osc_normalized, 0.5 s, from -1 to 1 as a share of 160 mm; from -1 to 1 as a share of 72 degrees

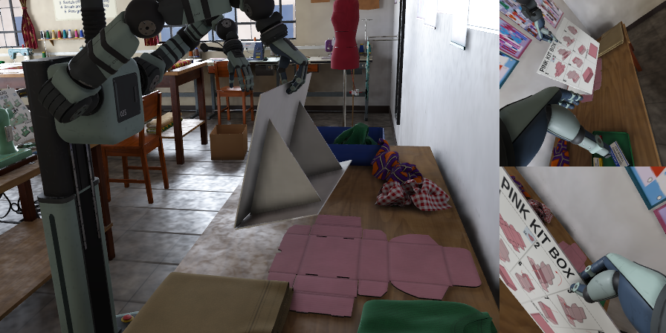R 628 -140 402, -17 -1 -99, 99 1 -17, 0, tips 14 31 104, 18 41 105, 4 41 105, -10 40 102. L 394 238 351, 0 0 -100, -65 76 0, 81, tips 13 10 103, 18 -89 104, 3 -89 105, -11 -90 102. Base. Camera 832 -1303 577, -25 92 -29, 97 25 -4

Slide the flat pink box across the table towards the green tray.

[0.002, -0.001, 0.001, 0.000, 0.000, 0.000, 1.00, 0.000, 0.000, 0.000, 0.000, 0.000, 0.000, 0.000, 0.000, 0.000, 0.000, 0.000, 0.000, 0.000, -0.001, 0.000, 0.000, 0.000, 0.000, -1.00, 0.000, 0.000, 0.000, 0.000, 0.000, 0.000, 0.000, 0.000, 0.000, 0.000, 0.000, 0.000, 0.694, 0.014, 0.004]
